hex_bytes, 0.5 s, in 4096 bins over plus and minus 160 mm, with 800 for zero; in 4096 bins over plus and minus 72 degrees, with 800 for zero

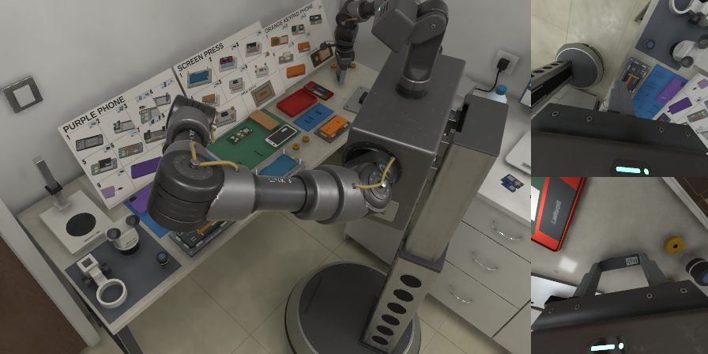R 321 1123 1561, 0 100 0, -7 0 100, 68. L -172 861 666, 0 100 0, -85 0 53, 0. Base. Camera 1967, 0 75 66, 100 0 0

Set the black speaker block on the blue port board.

7FE7FA778800800800759800800800800800800FFF800800800
